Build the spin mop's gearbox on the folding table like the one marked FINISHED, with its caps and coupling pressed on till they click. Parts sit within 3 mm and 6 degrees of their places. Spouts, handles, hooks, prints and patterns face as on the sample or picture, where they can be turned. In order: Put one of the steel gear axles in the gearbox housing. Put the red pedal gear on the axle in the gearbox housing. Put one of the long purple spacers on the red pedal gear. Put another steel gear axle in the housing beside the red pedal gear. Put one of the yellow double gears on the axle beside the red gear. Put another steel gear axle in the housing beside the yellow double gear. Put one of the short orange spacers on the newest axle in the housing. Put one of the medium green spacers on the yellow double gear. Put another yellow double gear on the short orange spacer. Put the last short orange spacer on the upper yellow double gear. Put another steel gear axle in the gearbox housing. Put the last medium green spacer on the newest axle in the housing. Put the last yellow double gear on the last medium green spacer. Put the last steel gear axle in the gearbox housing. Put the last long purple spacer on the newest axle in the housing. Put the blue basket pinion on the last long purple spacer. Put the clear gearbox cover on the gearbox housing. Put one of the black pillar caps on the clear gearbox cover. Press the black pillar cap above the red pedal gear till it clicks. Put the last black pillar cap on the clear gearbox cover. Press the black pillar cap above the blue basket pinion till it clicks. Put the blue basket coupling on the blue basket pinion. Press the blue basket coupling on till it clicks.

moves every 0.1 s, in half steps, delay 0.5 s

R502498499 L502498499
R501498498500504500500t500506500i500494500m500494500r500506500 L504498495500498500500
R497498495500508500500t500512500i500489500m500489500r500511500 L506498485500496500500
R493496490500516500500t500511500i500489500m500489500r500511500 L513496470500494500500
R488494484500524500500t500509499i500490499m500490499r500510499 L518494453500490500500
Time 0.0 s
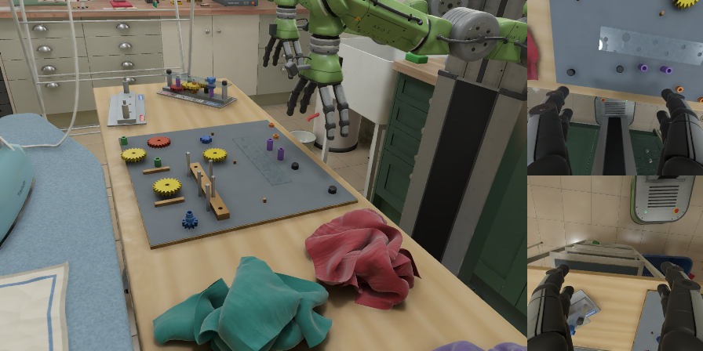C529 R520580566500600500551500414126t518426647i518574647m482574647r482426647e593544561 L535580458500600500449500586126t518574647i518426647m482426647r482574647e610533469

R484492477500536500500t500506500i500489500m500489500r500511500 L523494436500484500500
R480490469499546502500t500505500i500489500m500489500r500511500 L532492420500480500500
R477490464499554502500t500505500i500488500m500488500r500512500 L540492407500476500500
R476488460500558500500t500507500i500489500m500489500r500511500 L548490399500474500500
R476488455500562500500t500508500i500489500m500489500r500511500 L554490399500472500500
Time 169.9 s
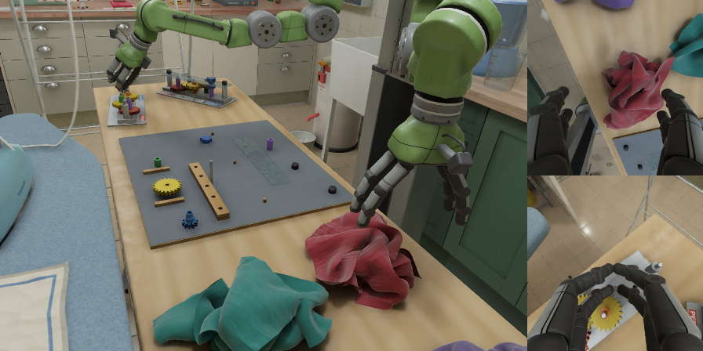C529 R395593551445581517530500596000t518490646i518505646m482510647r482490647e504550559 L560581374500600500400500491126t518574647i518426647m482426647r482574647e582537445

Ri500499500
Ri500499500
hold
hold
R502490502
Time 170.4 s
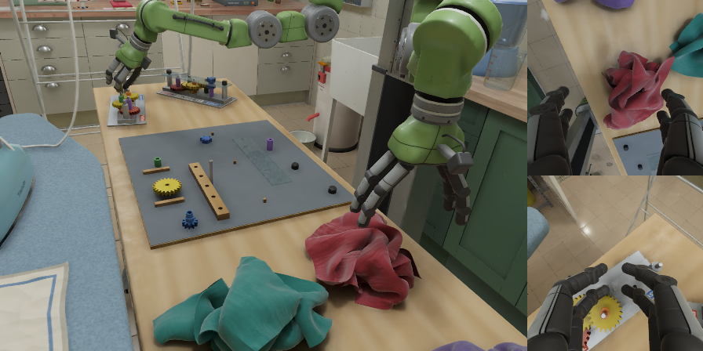C529 R395593551445581517530500596020t518482647i518518646m482517647r482483647e504550559 L560581374500600500400500491126t518574647i518426647m482426647r482574647e582537445

R502480500
R505470497500498500500
R508466489500494500500t500498500i500503500m500503500r500497500
R514468474498484498500t500497500i500504500
R524474455499474494500m500503500r500497500
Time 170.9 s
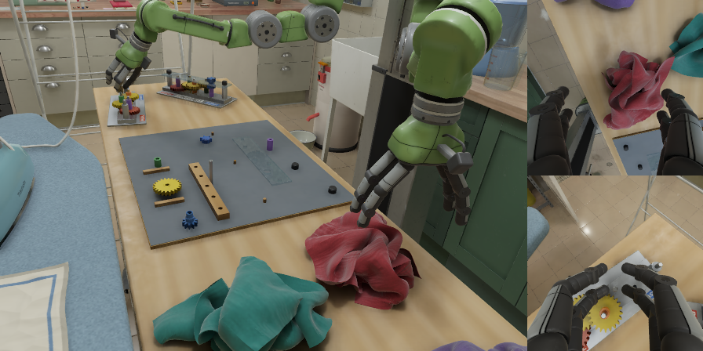C529 R395593551445581517530500596019t518482647i518517646m482517647r482483647e504550559 L560581374500600500400500491126t518574647i518426647m482426647r482574647e582537445

R531480434499464492500
R537486421500456490500
R543492412500452490500
R546496406500448488500
R546500404500448488500
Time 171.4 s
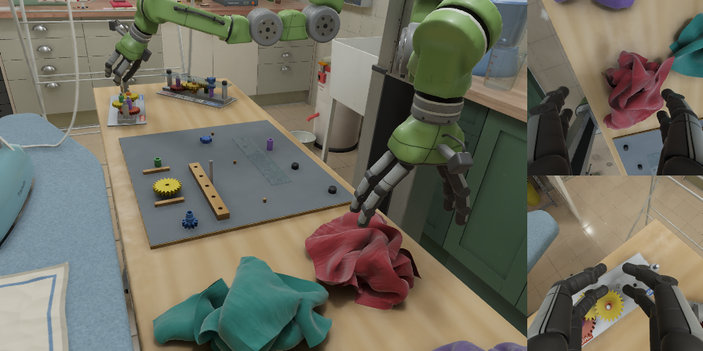C529 R398585545445583511519500598025t518480647i518520646m482520647r482480647e506548558 L560581374500600500400500491126t518574647i518426647m482426647r482574647e582537445

R546500404500448488500
R547502402502448488500
R546504404504448488500
R548506405506448489500
R548504405506448491500
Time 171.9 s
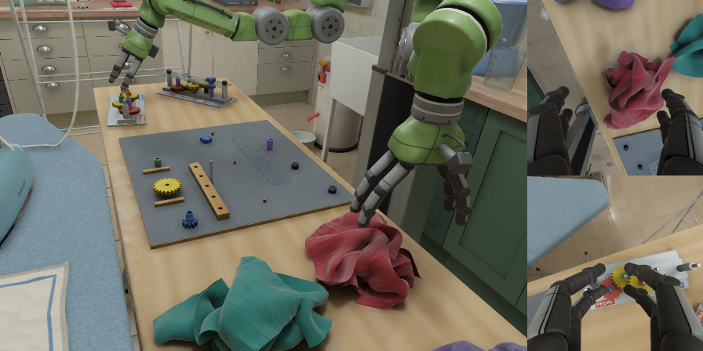C529 R409584521453587490477499597026t518479647i518521646m482521647r482479647e509547555 L560581374500600500400500491126t518574647i518426647m482426647r482574647e582537445

R548504405506448491500
R548504405506448491500
R550506407507448493500
R550506407507448493500
R550508407509450495500
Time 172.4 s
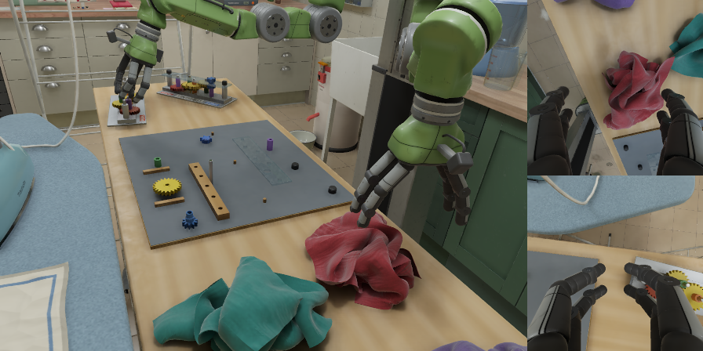C529 R420585498468592476439499579026t518479647i518521646m482521647r482479647e507543547 L560581374500600500400500491126t518574647i518426647m482426647r482574647e582537445

R549508411509452495500
R546512420509456497500
R542512428507460497500
R536516441504466499500
R530516452504472499500
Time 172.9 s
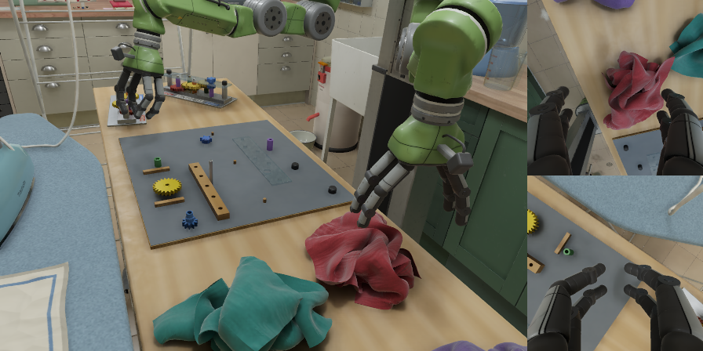C529 R433587472487595473410500543026t518479647i518521646m482521647r482479647e503535533 L560581374500600500400500491126t518574647i518426647m482426647r482574647e582537445

R522520465504480501500
R516518474502486500500
R510516488500492500500e498514488 Le498498498
R505510497
hold
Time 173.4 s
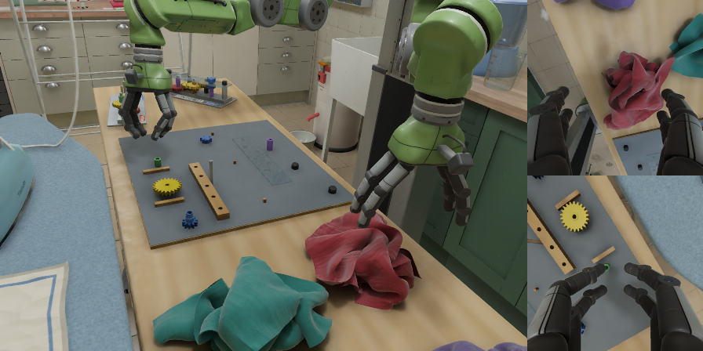C529 R444591453498597477400500508026t518479647i518521646m482521647r482479647e501528520 L560581373500600500400500491126t518574647i518426647m482426647r482574647e582537445

R501500504
hold
hold
hold
hold
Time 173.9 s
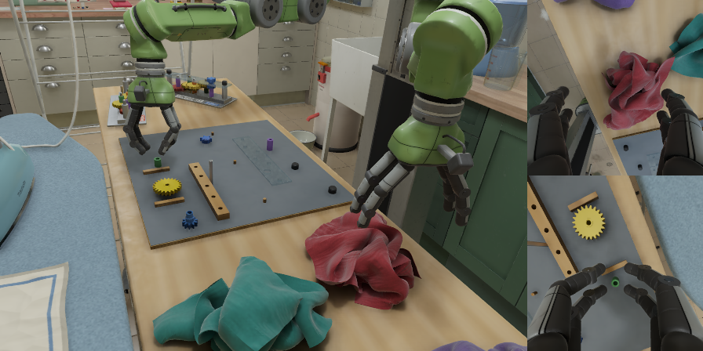C529 R447596448501598479400501499026t518479647i518521646m482521647r482479647e500530517 L560581373500600500400500491126t518574647i518426647m482426647r482574647e582537445

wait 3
R501504504500510500500
R499512506500522500500
R499520506500524500500
R501522504500520502500
R501522504500512502500
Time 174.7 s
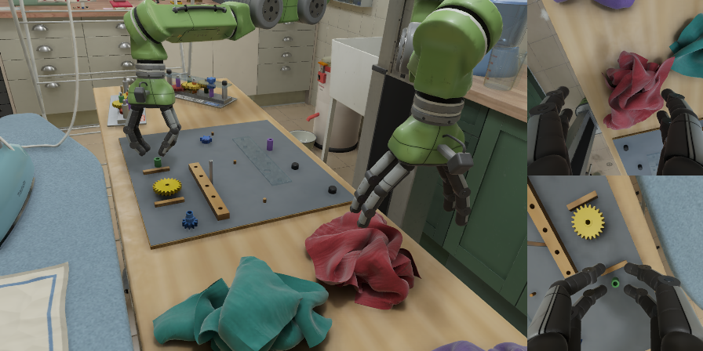C529 R447596448501598479400500499026t518479647i518521646m482521647r482479647e500530517 L560581373500600500400500491126t518574647i518426647m482426647r482574647e582537445

R502520502
R502514502
R502508502500500500500
hold
hold
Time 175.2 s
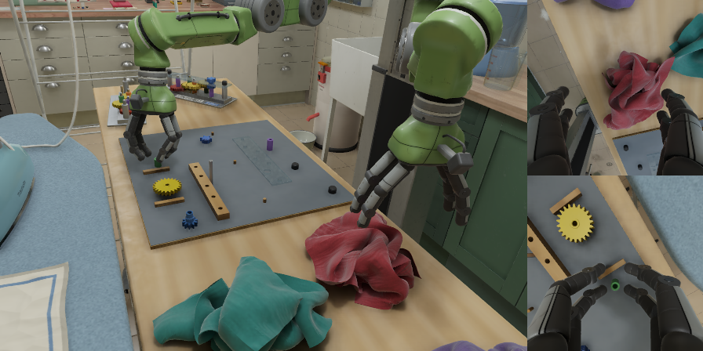C529 R446601448497598479401500516026t518479647i518521646m482521647r482479647e502533517 L560581373500600500400500491126t518574647i518426647m482426647r482574647e582537445

hold
Rt500506500i500495500m500495500r500506500
hold
Rt500506500i500495500m500494500
Rt500506500i500495500m500494500r500506500
Rt500505500i500495500m500494500r500506500
Rt500506500i500495500m500497500r500503500
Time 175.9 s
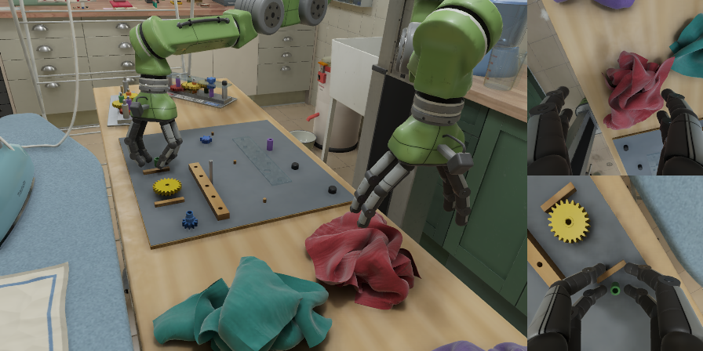C529 R446603448497598479401500516026t518479647i518521646m482521647r482479647e501533517 L560581373500600500400500491126t518574647i518426647m482426647r482574647e582537445

Rt500506500i500495500m500499499r500500499
Rt500506500i500495500
Ri500495500
Ri500495500
Rt500503498i500496498m500495498r500505498
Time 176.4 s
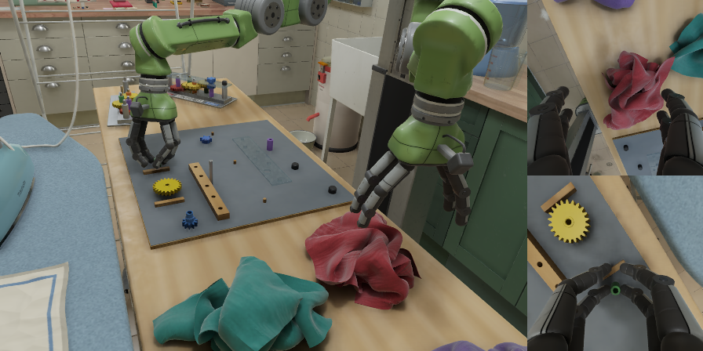C529 R446603448497598479401500516008t518489647i518513647m482514648r482486648e501533517 L560581373500600500400500491126t518574647i518426647m482426647r482574647e582537445

Rt500504498i500495497m500494498r500507498
Rm500494498
hold
hold
R501492504r500505498
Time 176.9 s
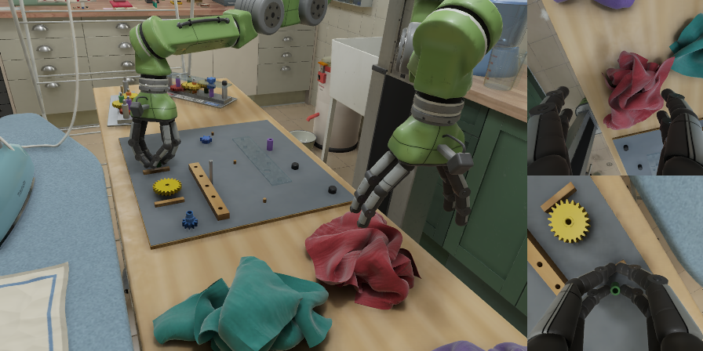C529 R446603448497598479401500516000t518495647i518508647m482514647r482485647e501533517 L560581373500600500400500491126t518574647i518426647m482426647r482574647e582537445

R501482506
R498472512500504500500
R495466519500510500500
R484464536500518500500
R475468551500528500500
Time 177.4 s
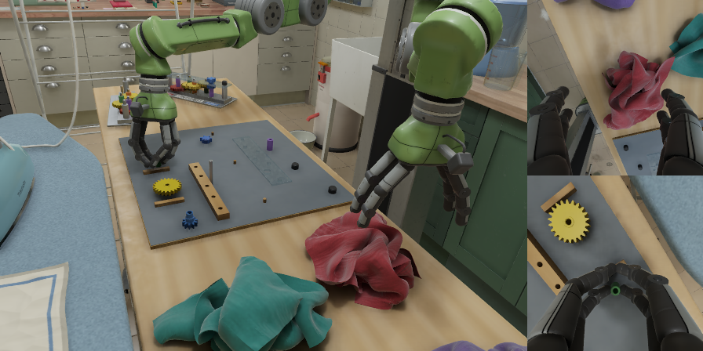C529 R446603448497598479401500516000t518496647i518508646m482513646r482487647e501533517 L560581373500600500400500491126t518574647i518426647m482426647r482574647e582537445

R466470567500536500500t500503498i500496498
R461472579500542500500e497508540
R455474590500548500500e493510541
R451478597500552500500e489510543
R449480599500554500500
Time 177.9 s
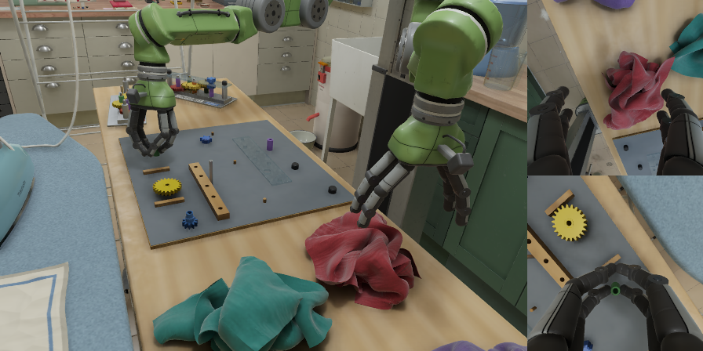C529 R443596453494598480403500525000t518496647i518508646m482513646r482487646e502533521 L560581373500600500400500491126t518574647i518426647m482426647r482574647e582537445

R451482599502554500500
R451482601502556500500
R451484599500554500500
R451484601500554500500i500497498
R453484602502554500500
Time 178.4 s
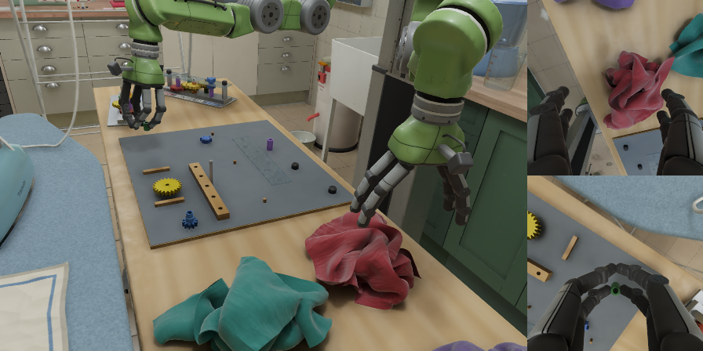C529 R431590474487598483422500562000t518496646i518508646m482513646r482487646e501535533 L560581374500600500400500491126t518574647i518426647m482426647r482574647e582537445

R455486602502554500500t500502499
R453484602500554500500i500496499
R453484602500554500500e469494529 Le498498498
R455486602500554500500e467496529
R457490602502554500500e467490529
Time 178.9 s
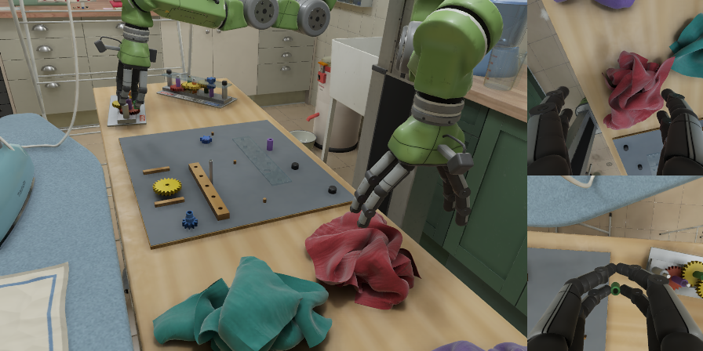C529 R418585500481598491461500592000t518496646i518509646m482513646r482487646e498533543 L560581374500600500400500491126t518574647i518426647m482426647r482574647e582537445

R457490600502554500500e467478529
R463494591502550500500e465482527
R466498582500544502500e467494525 Le498500498
R472504570500536502500e470496521
R476508559500530502500e475490518
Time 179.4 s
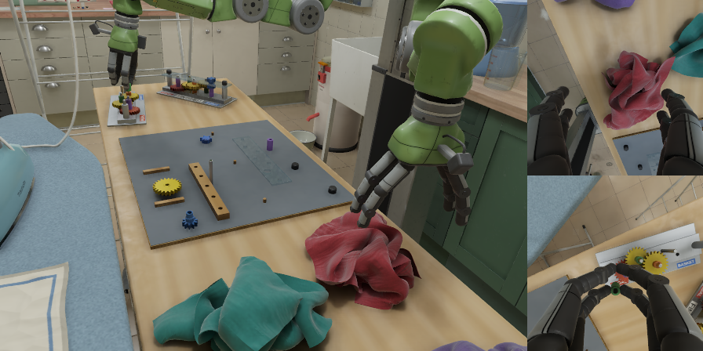C529 R405582527479598501509501600000t518495646i518508646m482513646r482487646e490530551 L560581374500600500400500491126t518574647i518426647m482426647r482574647e582536445

R485518542502522500500e480494513
R491522527502514500500e487504506 Le498500498
R498520512
R501514504
R504508501
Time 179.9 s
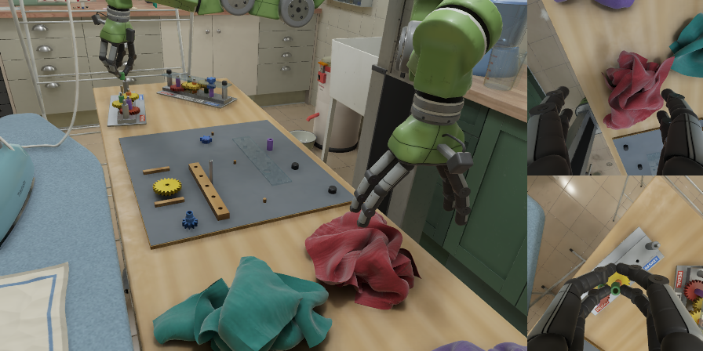C529 R396582548482598509547500588000t518495646i518508646m482513646r482487646e483527558 L560581374500600500400500491126t518574647i518426647m482426647r482574647e582537445

hold
hold
hold
hold
R502500500
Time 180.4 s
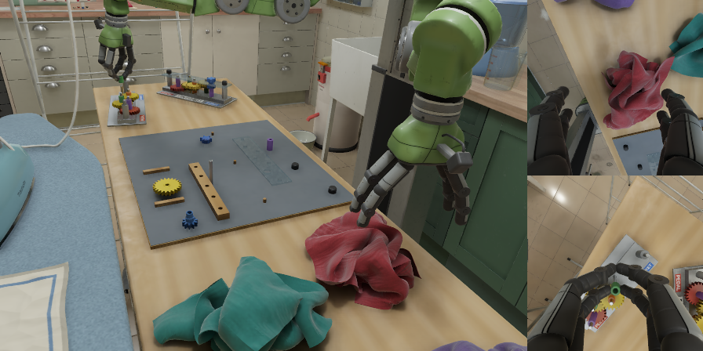C529 R394587553483598512555499584000t518495646i518508646m482513646r482487646e481528559 L560581374500600500400500491126t518574647i518426647m482426647r482574647e582537445

R502498498
hold
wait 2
R502502502
R502506502498502500500
R502506502
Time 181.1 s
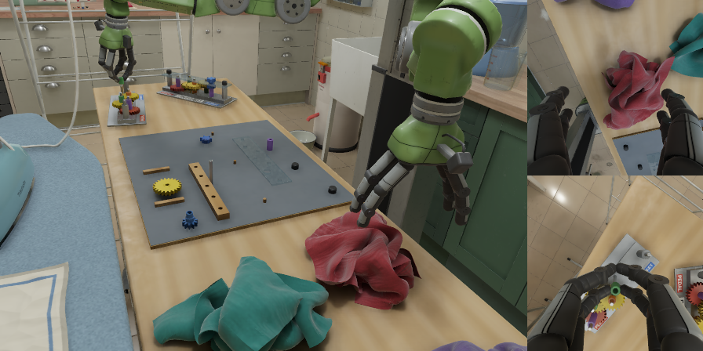C529 R394587552483598512554500584000t518495646i518508646m482513646r482487646e481528559 L560581374500600500400500491126t518574647i518426647m482426647r482574647e582537445

R502504502
R502504500
R504506501
hold
hold
R502498502
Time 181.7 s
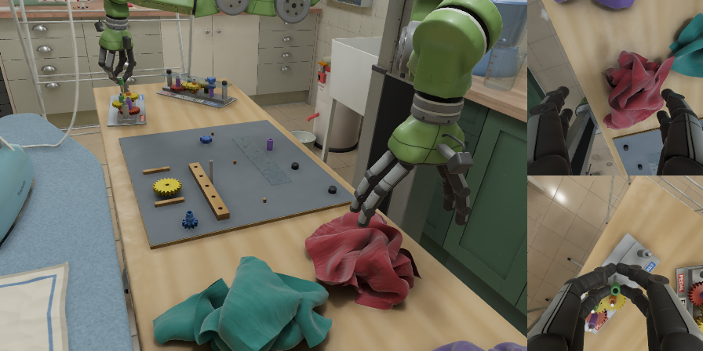C529 R394588552483598511555500583000t518495646i518508646m482513646r482487646e481529559 L560581374500600500400500491126t518574647i518426647m482426647r482574647e582537445

hold
R502500502
R502506500
R504514501
R504522503
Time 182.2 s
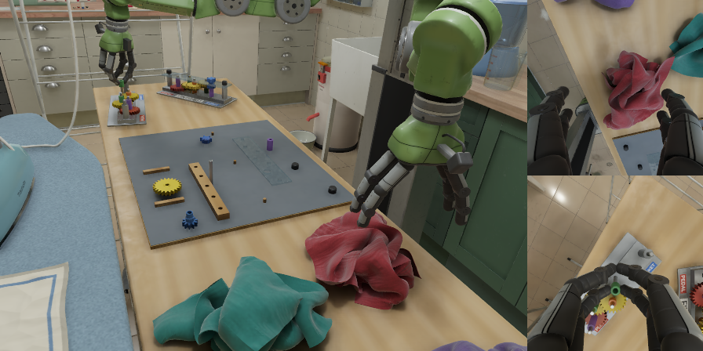C529 R394589552483598511555500583000t518495646i518508646m482513646r482487646e481529559 L560581374500600500400500491126t518574647i518426647m482426647r482574647e582537445

R502528502
R502530502
R504530501
R504524501
R504520503
R502512502
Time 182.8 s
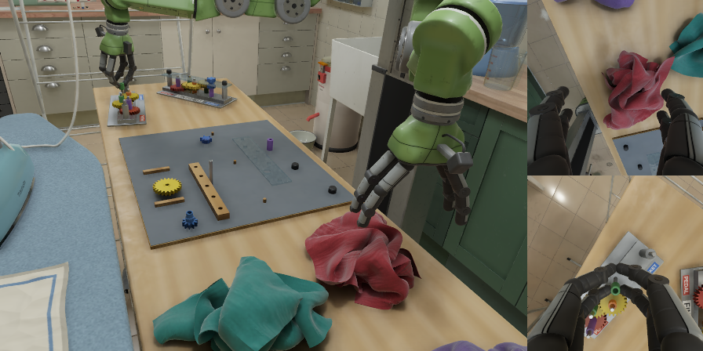C529 R394593552483598511555500583000t518495646i518508646m482513646r482487646e481531559 L560581374500600500400500491126t518574647i518426647m482426647r482574647e582537445

R502506502t500502499i500497499
R502502500t500498500i500501500m500497499r500502499
Rt500490500i500507500m500502499r500498499
Rt500485500i500511500m500505500r500495500
Rm500506500r500495500
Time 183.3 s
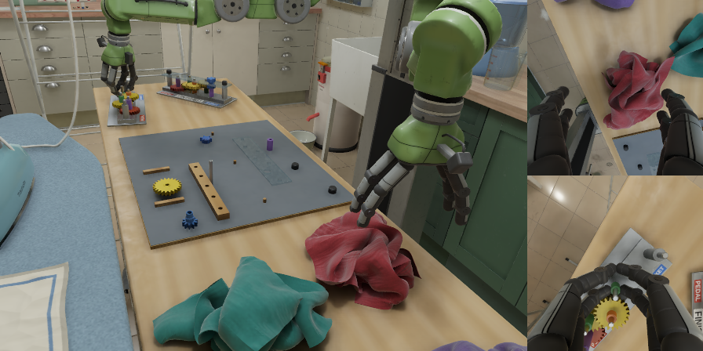C529 R394600552483598511555500583000t518495646i518508646m482513646r482487646e481533559 L560581374500600500400500491126t518574647i518426647m482426647r482574647e582537445

hold
Rm500502500
hold
Rt500501500
hold
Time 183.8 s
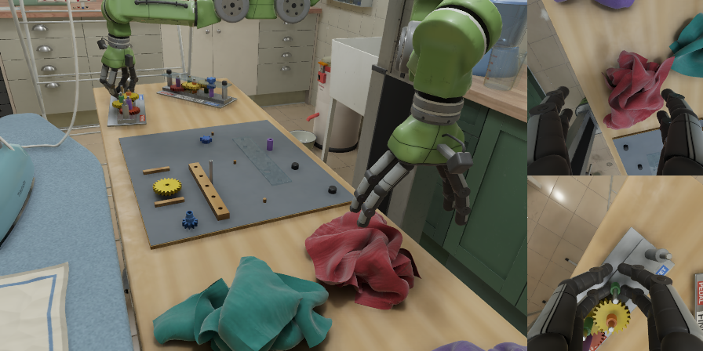C529 R394601552483598511555500583016t518484646i518516646m482516646r482484646e481533559 L560581374500600500400500491126t518574647i518426647m482426647r482574647e582537445

hold
R504488503
R504478503
R504462503
R502450500t500496500i500503500m500504500r500496500
R502448498500498500500t500491500i500509500m500509500r500491500
R508454491500494500500t500486500i500514500m500514500r500486500
R516462474502488502500t500483500i500517500m500517500r500483500
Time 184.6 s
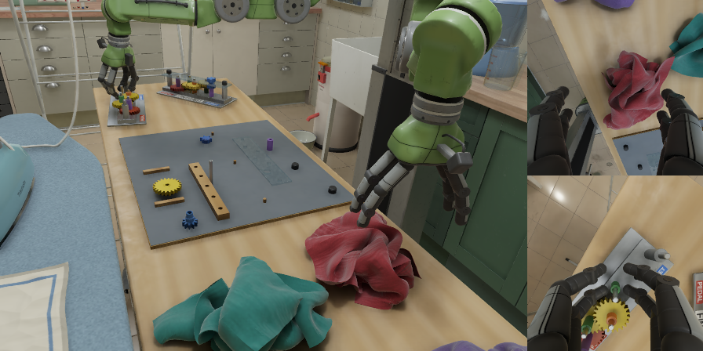C529 R394599552483598511555500583023t518481646i518519646m482519646r482481646e481533559 L560581374500600500400500491126t518574647i518426647m482426647r482574647e582537445

R524468453502480502500t500486500i500515500m500515500r500485500
R534480431501470504500e529520470
R541486414503462505500e536528465
R547492402503458505500e540532464
R549492399501456506500e538528464
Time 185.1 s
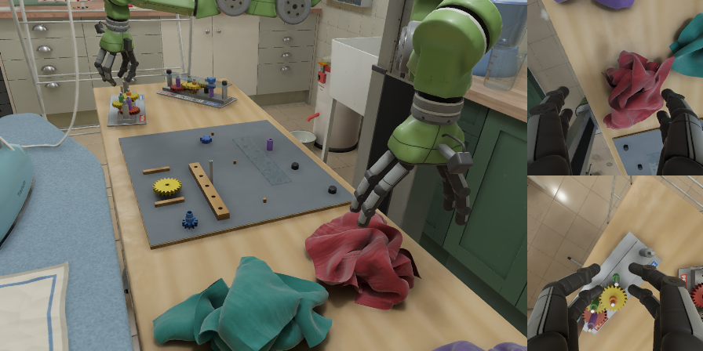C529 R395587550481598511551500586050t518467646i518532646m482532646r482468647e483529558 L560581374500600500400500491126t518574647i518426647m482426647r482574647e582537445

R549498399501456506500e540528466 Le498498498
R549500399501456506500e538522468
R551502399499456506500e536520469
R551504399499456506500e529522470 Le498500498
R549504399497456506500
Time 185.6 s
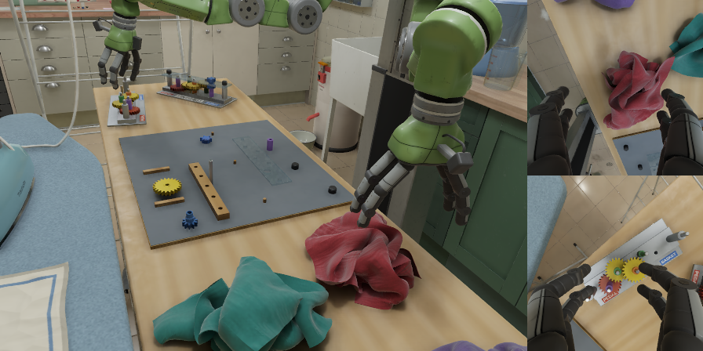C529 R405584527474596506521500598067t518458646i518542646m482542646r482458646e493536550 L560581374500600500400500491126t518574647i518426647m482426647r482574647e582537445

R551504399497454506500
R551502401497454506500
R551502401497456506500
R551504401495456505500
R553504401495456505500
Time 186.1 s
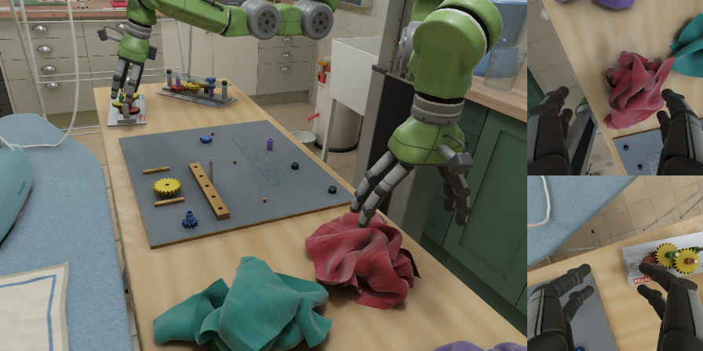C529 R419584497468594493477500597068t518458646i518542646m482542646r482458646e503542542 L560581373500600500400500491126t518574647i518426647m482426647r482574647e582536445

R553504401495454505500
R553502401495454505500
R553502403493456503500
R553504403493456503500
R550506405493456503500
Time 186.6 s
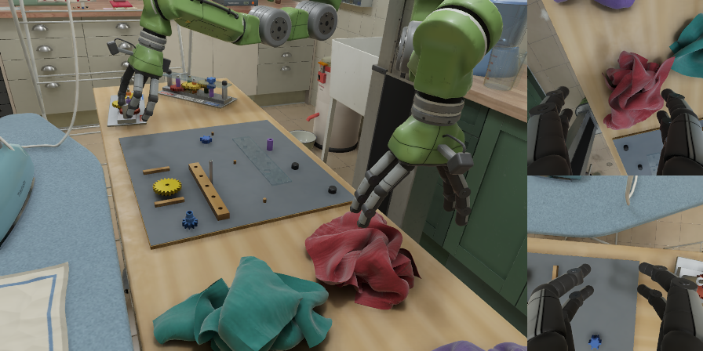C529 R432585470469592478440499580068t518458646i518542646m482542646r482458646e508544534 L560581373500600500400500491126t518574647i518426647m482426647r482574647e582537445

R550508407493456503500
R547508413491458503500
R543512422493462503500
R537514435494470501500
R531516446494474501500
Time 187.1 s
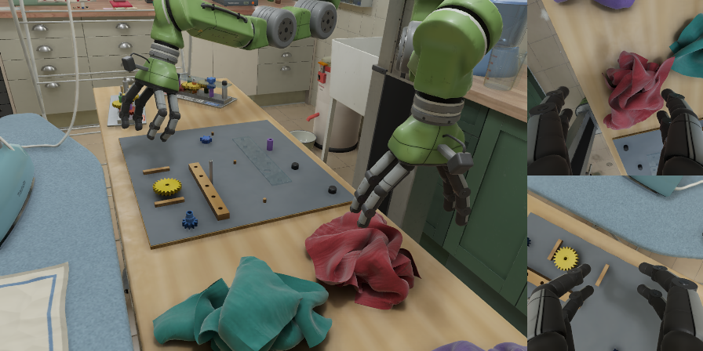C529 R444587446477591464416500554068t518458646i518542646m482542646r482458646e511543525 L560581373500600500400500491126t518574647i518426647m482426647r482574647e582537446

R523518461496480501500
R516518474496486501500
R510516488498492500500
R505514497
hold
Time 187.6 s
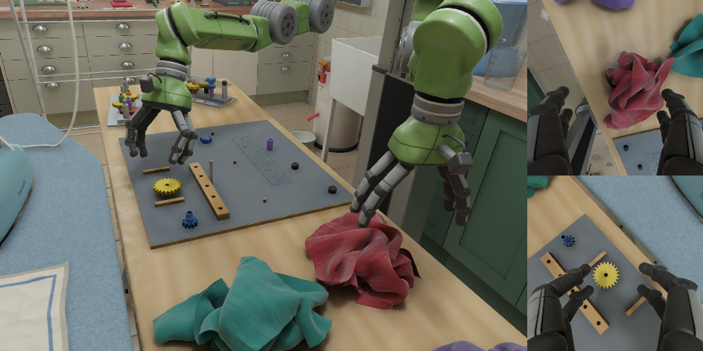C529 R455591425488588455403500525068t518458646i518542646m482542646r482458646e510538515 L560581373500600500400500491126t518574647i518426647m482426647r482574647e582537446

R501502504
hold
hold
hold
hold
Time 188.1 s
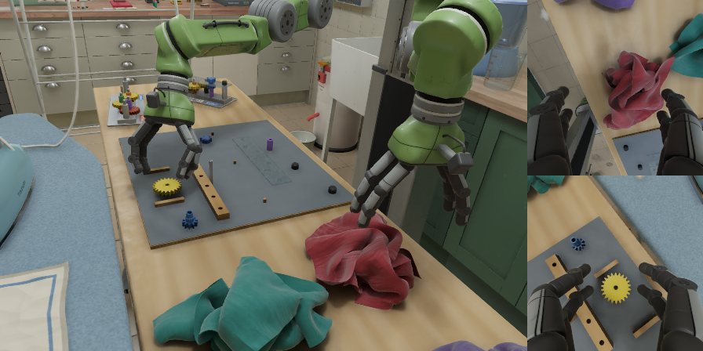C529 R457595421492588453402500518068t518458646i518542646m482542646r482458646e509537513 L560581373500600500400500491126t518574647i518426647m482426647r482574647e582537446

hold
R501498506
hold
R501496504
R502496502
R502498502
R502506502
R501512504
R501520504
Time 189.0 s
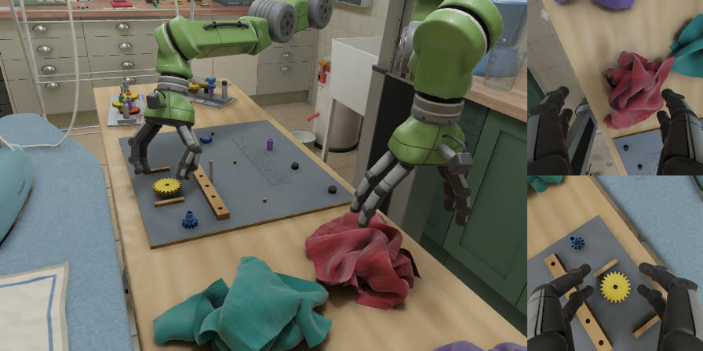C529 R457595421491588453402500518068t518458646i518542646m482542646r482458646e509537513 L560581374500600500400500491126t518574647i518426647m482426647r482574647e582536446

R501524504
R501522504
R502518502
R502512502
R502506502
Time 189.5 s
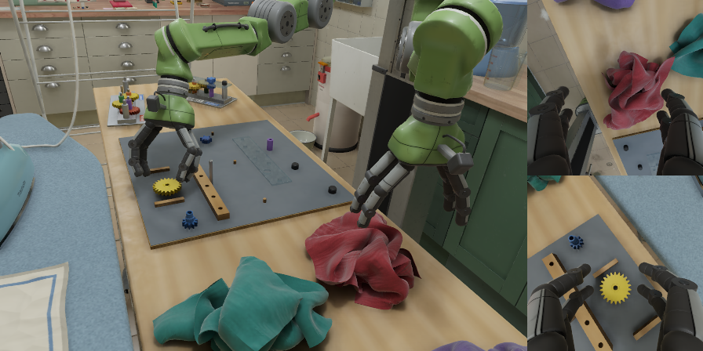C529 R457597421492588453402500518068t518458646i518542646m482542646r482458646e509538513 L560581373500600500400500491126t518574647i518426647m482426647r482574647e582537446

hold
hold
Rt500503500i500497500m500497500r500503500
R503498505t500509500i500492500m500492500r500508500
Rt500512500i500488500m500488500r500512500
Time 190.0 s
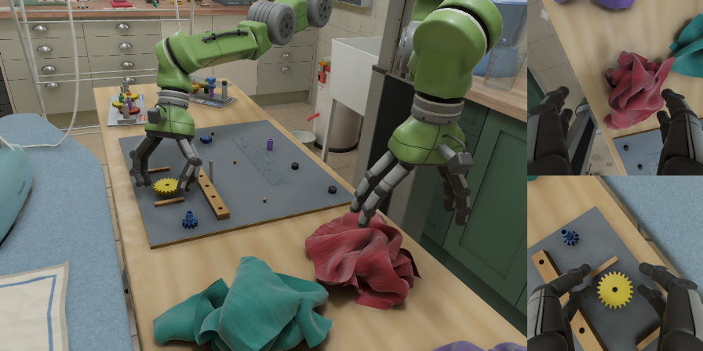C529 R457602421492588453402500518068t518458646i518542646m482542646r482458646e509539512 L560581373500600500400500491126t518574647i518426647m482426647r482574647e582537446

Rt500502500i500496500m500496500r500504500
Rt500505499i500490498m500490498r500510498
Rt500509498i500485497m500483497r500517497
Rt500513497i500482496m500480495r500520495
Ri500488497
Rt500504499
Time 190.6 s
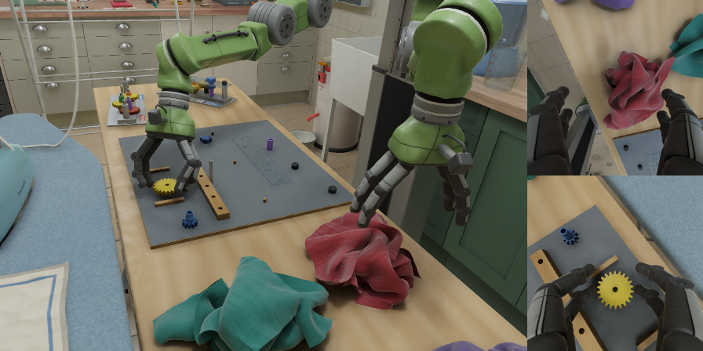C529 R457602421492588453402500518050t518468646i518533646m482535647r482465647e509539513 L560581373500600500400500491126t518574647i518426647m482426647r482574647e582537446

Rt500492503i500512504m500495501r500505501
hold
Rm500493500r500507500
Ri500505501m500492500
Rm500491499r500509499
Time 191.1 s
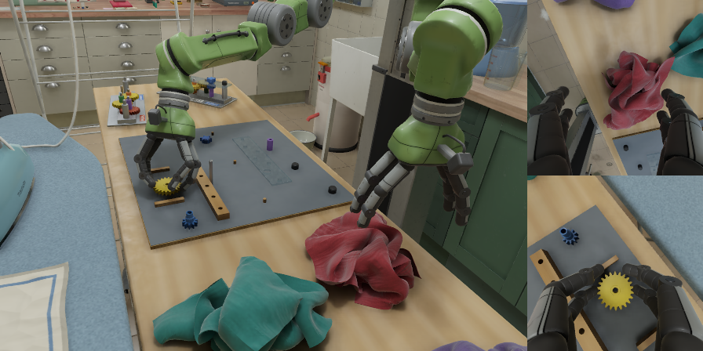C529 R457602421492588453402500518020t518479643i518515642m482533646r482467646e509539513 L560581373500600500400500491126t518574647i518426647m482426647r482574647e582536446

R502492502m500490499r500510499
R501482504m500489498r500511498
R498470512498502500500m500488498r500512498e501504506
R492464521498506500500e502510512
R484466538500510500500m500487497r500513497e502518523
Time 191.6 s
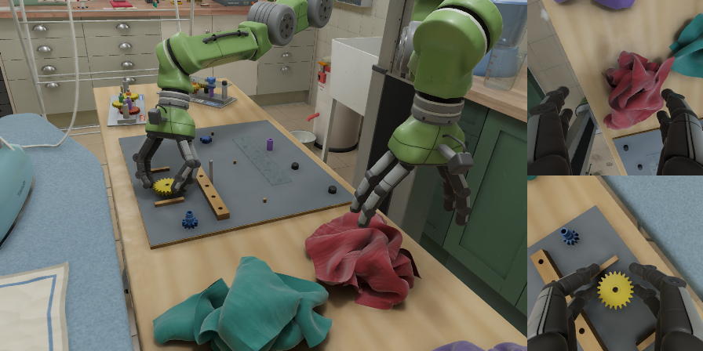C529 R457602421491588453402500518042t518471647i518529647m482534648r482466648e509539513 L560581374500600500400500491126t518574647i518426647m482426647r482574647e582537446

R477468555500516500500m500486497r500514497e501522531
R468472572500522500500m500485497r500515497 Le499508494
R460474583500528500500m500485496
R456480594502530500500m500484496r500516496
R453480600500532500500m500483496r500517496
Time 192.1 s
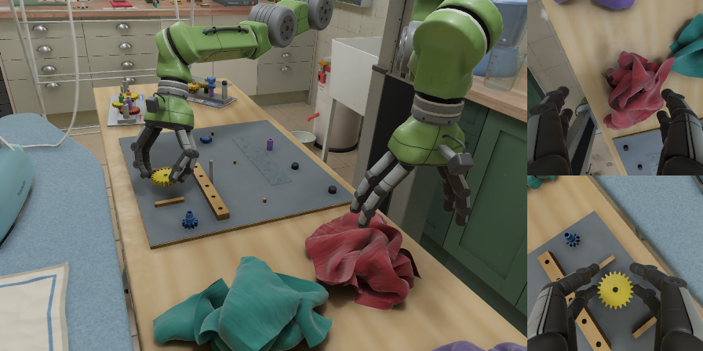C529 R455595426489588453403500523042t518471647i518529647m482533648r482467647e510541516 L560581373500600500400500491126t518574647i518426647m482426647r482574647e582536446

R450482603500532500500m500483496r500518496
R450484605500534500500m500482495r500518495
R450486603502534500500m500481495r500519495
R450488603502534498500r500520495
R450486603502534500500m500480495
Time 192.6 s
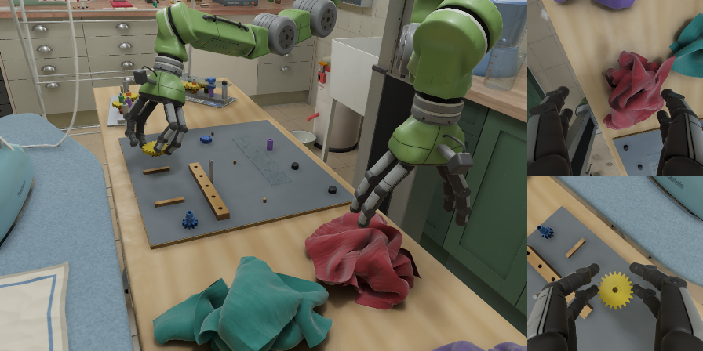C529 R445590446478587456410500544042t518471647i518529647m482533647r482467647e511549528 L560581374500600500400500491126t518574647i518426647m482426647r482574647e582537445

R452486604500532500500m500479495r500521495
R452486604500532500500r500522494
R452488604502534500500m500478494
R450486603502534500500m500477494r500523494
R450486603500534500500r500524494
